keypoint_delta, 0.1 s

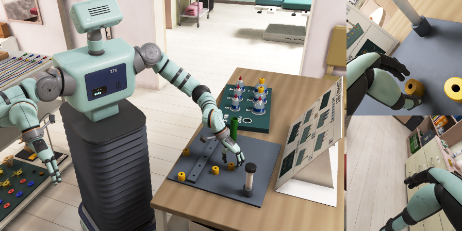R -405 694 791, 0 100 0, 59 0 -81, 81, tips 13 -10 103, 18 89 104, 3 90 105. L 204 884 1033, 0 100 0, -85 0 53, 39, tips 13 -13 105, 20 -65 105, 5 -65 105. Base. Camera 925, -2 53 85, 100 3 0

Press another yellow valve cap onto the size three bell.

R500500500 L500512500497499502505499497t500500500i500500500 B500500500
